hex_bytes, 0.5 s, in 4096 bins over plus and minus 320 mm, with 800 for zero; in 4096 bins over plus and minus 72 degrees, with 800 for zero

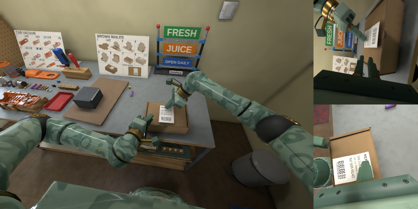R 59 466 377, -50 87 4, 9 0 100, 0. L -30 440 284, 39 37 85, -16 93 -34, 13. Base. Head 8 50. Camera 1336, 0 77 64, 100 0 0

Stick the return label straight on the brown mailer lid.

800800800800800800FFF7747D68037E778D7D9E14800800800800800
